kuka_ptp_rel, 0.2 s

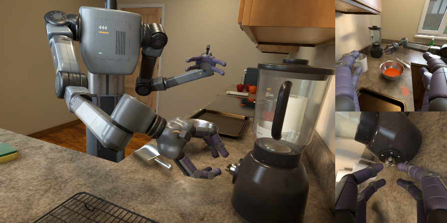R joints 44 -7 -16 42 -116 60 -105, 801 180 94, 25 83 -49, 33 -55 -77, 32, tips 22 -27 175, 22 23 174, -22 23 174, -22 -24 174. L joints -35 -5 76 131 -62 92 -157, 288 426 321, 85 -51 -13, -52 -86 2, 151, tips 22 88 176, 22 -88 176, -22 -88 176, -22 88 176. Torso joints 760. Camera 1263 -165 372, -89 37 -25, 37 93 7

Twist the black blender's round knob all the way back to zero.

R: PTP_REL {A1 1.59, A2 -1.46, A3 0.05, A4 -3.81, A5 0.30, A6 -1.61, A7 -1.57}
R: GRIP(38.2)
R: SET_thumb({thumb_x 0.0, thumb_y -5.4, thumb_z 1.7})
R: SET_index({index_x 0.0, index_y 10.8, index_z 2.8})
R: SET_middle({middle_x 0.0, middle_y 10.8, middle_z 2.8})
R: SET_ring({ring_x 0.0, ring_y -10.5, ring_z 2.9})
L: PTP_REL {A1 -0.02, A2 -0.06, A3 0.04, A4 0.05, A5 0.03, A6 0.02, A7 -0.01}
